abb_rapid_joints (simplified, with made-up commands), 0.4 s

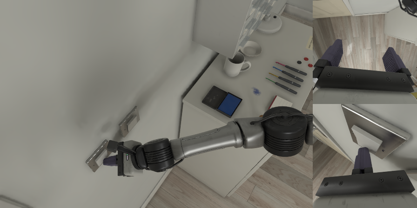R joints 72 -23 -79 25 -143 26 23, 718 243 1166, 73 48 -50, 62 -76 18, 0. L joints -17 119 26 117 -70 64 24, 462 370 1395, 35 -10 -93, -25 -97 1, 94. Torso joints 544. Camera 438 347 1893, 34 -41 -85, -80 -59 -3
T_ROB_R: MoveAbsJ [72.3,-23.1,-79.4,25.2,-143.1,26.4,23.2], v10, fine, tool0;
T_ROB_R: g_MoveTo 0.0;
T_ROB_L: MoveAbsJ [-16.8,119.0,25.9,116.5,-70.2,63.6,23.9], v10, fine, tool0;
T_ROB_L: g_MoveTo 94.0;
Set_torso [544.5];

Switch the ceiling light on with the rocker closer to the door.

T_ROB_R: MoveAbsJ [72.0,-20.9,-80.0,30.1,-145.9,28.7,26.8], v50, fine, tool0;
T_ROB_R: g_MoveTo 0.4;
T_ROB_L: MoveAbsJ [-16.9,119.0,26.0,116.4,-70.1,63.6,23.8], v10, fine, tool0;
